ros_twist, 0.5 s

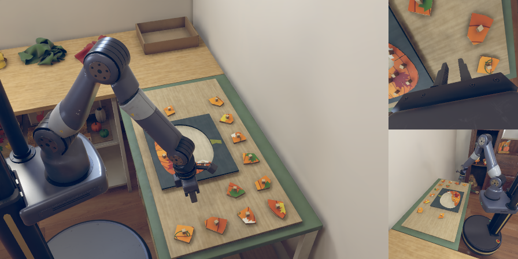R 380 -297 885, 15 -5 -99, -33 -94 0, 27. Base. Camera -31 -986 1915, 38 63 -67, 85 -52 0

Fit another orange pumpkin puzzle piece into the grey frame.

twist: {linear: {x: 0.044, y: -0.041, z: -0.010}, angular: {x: 0.02, y: 0.05, z: 0.02}}
gripper: {position: 0.027}
cmd_vel: {linear: {x: 0.000, y: 0.000}, angular: {z: 0.000}}
